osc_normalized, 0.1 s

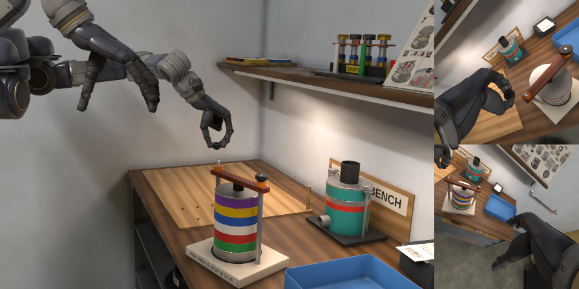R 339 -432 474, 0 0 -100, 100 0 0, 96, tips 15 -12 123, 21 106 124, 4 106 125, -13 107 122, -28 104 102. L 580 -52 309, 0 0 -100, -98 -21 0, 20, tips 15 -30 124, 24 -65 125, 7 -65 125, -10 -43 56, -22 -42 51. Base. Camera 379 -1206 589, 17 96 -24, 99 -17 2

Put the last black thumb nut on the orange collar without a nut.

[0.000, 0.000, 0.000, 0.000, 0.000, 0.000, -1.00, 0.000, 0.000, 0.000, 0.000, 0.000, 0.000, 0.000, 0.000, 0.000, 0.000, 0.000, 0.000, 0.000, 0.000, 0.000, -0.002, -0.065, 0.004, -0.007, -0.005, 0.029, 0.89, 0.000, 0.000, 0.000, 0.000, 0.000, 0.000, 0.000, 0.000, 0.000, 0.000, 0.000, 0.000, 0.000, 0.000, 0.000, 0.000, 0.000, 0.000]
